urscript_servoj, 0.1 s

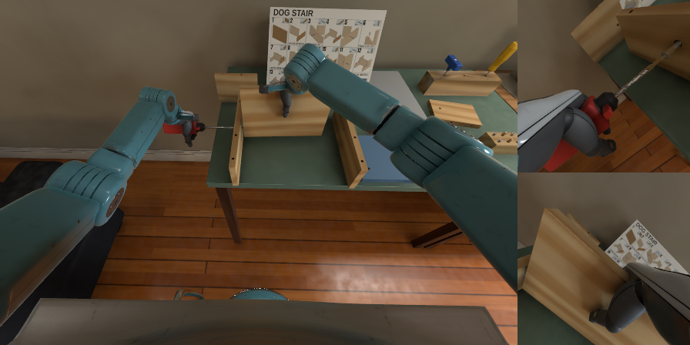R joints 73 10 -65 63 31 -69 49, 666 -71 936, 4 0 -100, 100 1 4, 11, tips 14 23 124, 21 49 125, 4 49 125. L joints 55 13 -27 47 25 -64 13, 646 244 812, -18 -4 -98, -98 -3 19, 0, tips 10 -24 125, 20 -39 107, 6 -32 88. Torso joints 323. Base. Camera 134 1 1366, 56 1 -83, 2 -100 0
servoj([1.2720, 0.1821, -1.1356, 1.0980, 0.5470, -1.2007, 0.8628]) # right
rq_move(225) # right
set_thumb([0.014, 0.023, 0.124]) # right
set_index([0.021, 0.049, 0.125]) # right
set_middle([0.004, 0.049, 0.125]) # right
servoj([0.9664, 0.2339, -0.4721, 0.8243, 0.4359, -1.1205, 0.2280]) # left
rq_move(255) # left
set_thumb([0.010, -0.024, 0.125]) # left
set_index([0.020, -0.039, 0.107]) # left
set_middle([0.006, -0.032, 0.088]) # left
set_torso([0.323])
set_base([0.000, 0.000, 0.0000])

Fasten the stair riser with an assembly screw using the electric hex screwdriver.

servoj([1.2732, 0.1777, -1.1336, 1.0966, 0.5531, -1.2026, 0.8626]) # right
rq_move(255) # right
set_thumb([0.017, 0.066, 0.104]) # right
set_index([0.018, 0.022, 0.108]) # right
set_middle([0.006, 0.031, 0.113]) # right
servoj([0.9617, 0.2344, -0.4756, 0.8437, 0.4300, -1.1258, 0.2369]) # left
set_thumb([0.011, -0.046, 0.122]) # left
set_index([0.020, -0.033, 0.103]) # left
set_middle([0.006, -0.024, 0.072]) # left
